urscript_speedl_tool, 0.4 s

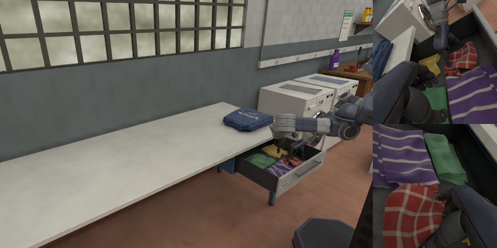R 789 949 1587, -1 100 -7, -100 -1 -2, 71, tips 15 -11 123, 15 106 124, 6 44 74, -10 40 67, -21 39 60. L 614 808 1458, 3 100 5, -56 6 -83, 52, tips 15 -13 124, 21 -80 125, 4 -80 125, -13 -81 122, -28 -82 110. Base. Camera 1611, 0 40 92, 100 0 0

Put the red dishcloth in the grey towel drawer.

speedl(in_tool([0.032, 0.020, -0.056, -0.01, -0.03, 0.48]), a=5) # right
rq_move(99) # right
set_thumb([0.000, 0.013, -0.002]) # right
set_index([0.000, -0.019, 0.001]) # right
set_middle([-0.002, 0.000, 0.002]) # right
set_ring([0.000, 0.000, -0.006]) # right
set_little([0.002, 0.000, 0.000]) # right
speedl(in_tool([0.000, 0.000, 0.000, 0.00, 0.00, 0.00]), a=5) # left
rq_move(117) # left
set_thumb([0.000, 0.000, 0.000]) # left
set_index([0.000, 0.000, 0.000]) # left
set_middle([0.000, 0.000, 0.000]) # left
set_ring([0.000, 0.000, 0.000]) # left
set_little([0.000, 0.000, 0.000]) # left
set_base([0.000, 0.000, 0.000])
